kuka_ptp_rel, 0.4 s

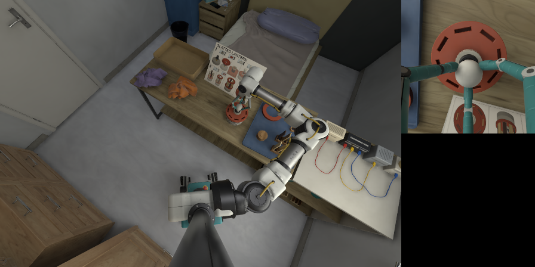R joints 96 58 -92 103 91 -90 11, 589 -330 939, -1 0 -100, 82 57 -1, 36, tips 0 -23 198, 22 13 199, -21 13 199. Torso joints 334. Base. Camera 76 -14 1833, 36 -3 -93, -10 -100 0

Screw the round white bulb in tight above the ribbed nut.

PTP_REL {A1 0.10, A2 -0.22, A3 -0.10, A4 -0.01, A5 0.03, A6 -0.02, A7 47.44}
GRIP(21.5)
